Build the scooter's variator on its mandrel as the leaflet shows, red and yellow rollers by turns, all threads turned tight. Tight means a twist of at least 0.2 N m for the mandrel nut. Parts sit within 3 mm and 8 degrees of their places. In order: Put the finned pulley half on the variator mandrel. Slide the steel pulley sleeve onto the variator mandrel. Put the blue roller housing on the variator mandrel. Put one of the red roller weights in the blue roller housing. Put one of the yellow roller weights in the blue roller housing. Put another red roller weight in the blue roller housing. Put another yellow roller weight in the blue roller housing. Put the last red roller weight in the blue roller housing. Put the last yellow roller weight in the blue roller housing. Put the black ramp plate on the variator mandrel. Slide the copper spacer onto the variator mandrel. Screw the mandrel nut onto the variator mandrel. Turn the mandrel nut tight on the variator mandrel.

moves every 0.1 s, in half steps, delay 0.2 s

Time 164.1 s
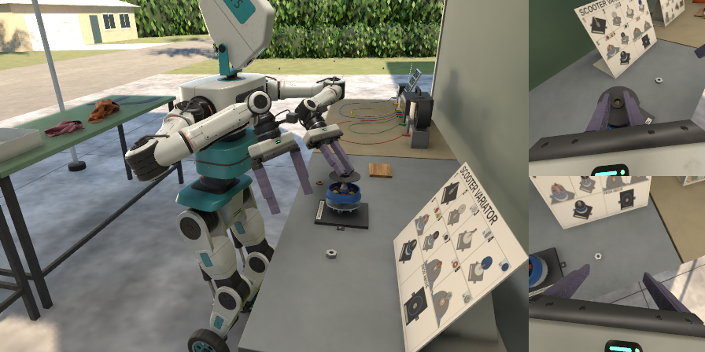C523 R513611463531591472433500426126e426575457 L559616522543562434416500446031e566570632

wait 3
L499506502
L499514502
L499518502
L500518500
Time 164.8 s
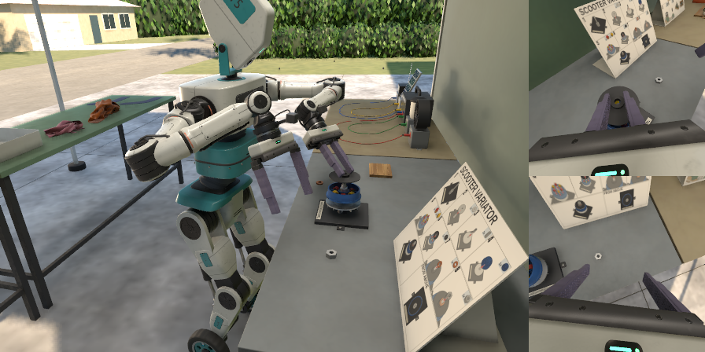C523 R513611463531591472433500426126e425575457 L559617522543562434416500446031e566570632

L500518500
L500520500
L500522500
L500522500
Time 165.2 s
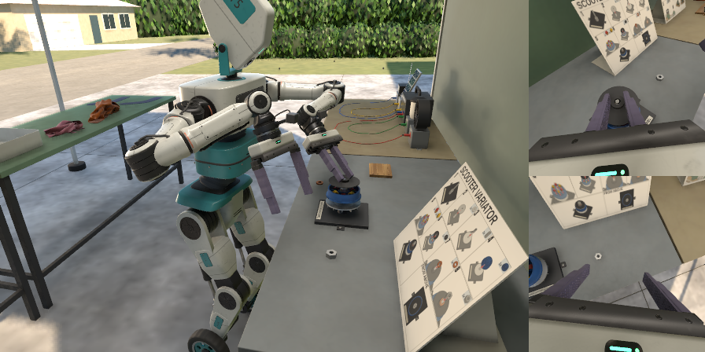C523 R513611463531591472433500426126e425575457 L559622522543562434416500446031e566573632

L500518500
L500512500
L500506500
hold
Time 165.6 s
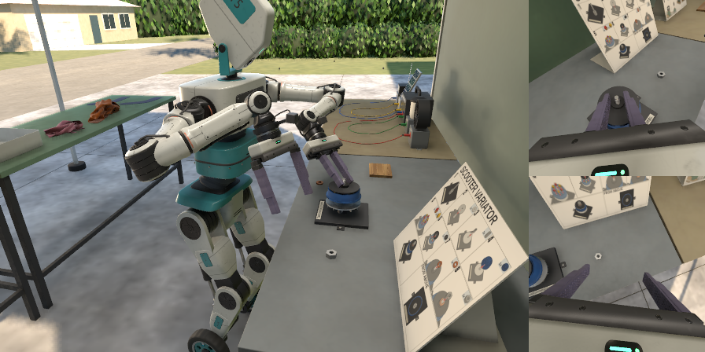C523 R513611463531591472433500426126e425575457 L560626522542562434416500446031e566577632

hold
L499502502500500500515
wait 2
L500502500
hold
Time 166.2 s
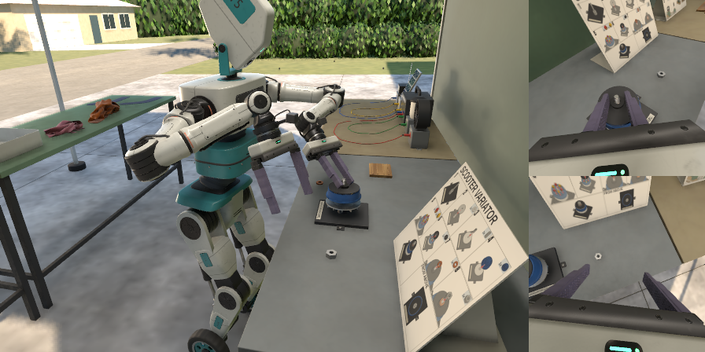C523 R513611463531591472433500426126e425575457 L559627522543561434416500446045e566577632

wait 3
R506504521501492503460 L500476500502498501500e502472497
R513506545501484506460 L501450503502496504500
R520508568501476506460 L503430509504492508500
R524512583504470505500 L509428523507486512500
